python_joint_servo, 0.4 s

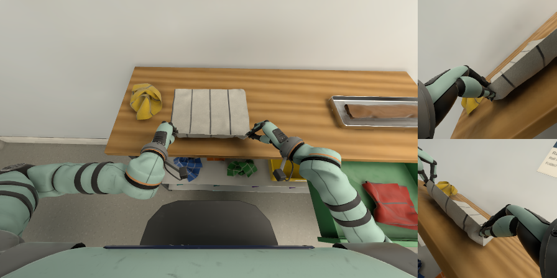R joints -5 33 -15 139 44 -50 32, 379 -134 906, 34 47 -81, 82 27 51, 0, tips 13 36 106, 17 43 106, 3 38 105. L joints 36 48 -69 143 12 -111 120, 386 112 904, 50 -9 -86, -86 2 -50, 0, tips 12 -36 105, 20 -43 106, 3 -37 105. Torso joints 248. Base. Head 0 55. Camera 123 0 1355, 47 0 -88, 0 -100 0
right.servo_j([-0.095, 0.583, -0.255, 2.423, 0.761, -0.876, 0.551])
right.gripper.move(0.000)
right.move_thumb(0.013, 0.036, 0.106)
right.move_index(0.017, 0.043, 0.106)
right.move_middle(0.003, 0.038, 0.105)
left.servo_j([0.630, 0.837, -1.210, 2.491, 0.207, -1.941, 2.100])
left.gripper.move(0.000)
left.move_thumb(0.012, -0.036, 0.105)
left.move_index(0.020, -0.043, 0.106)
left.move_middle(0.003, -0.037, 0.105)
torso.move(0.248)
base.move(0.000, 0.000, 0.000)
head.move(0.001, 0.959)

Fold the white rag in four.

right.servo_j([0.090, 0.611, -0.223, 2.415, 0.889, -1.108, 0.735])
right.move_thumb(0.015, 0.059, 0.096)
right.move_index(0.016, 0.026, 0.098)
right.move_middle(0.004, 0.033, 0.102)
left.servo_j([0.724, 0.848, -1.049, 2.496, 0.518, -1.975, 2.057])
left.move_thumb(0.015, -0.061, 0.095)
left.move_index(0.016, -0.028, 0.099)
left.move_middle(0.004, -0.032, 0.101)
torso.move(0.247)
head.move(-0.001, 0.959)
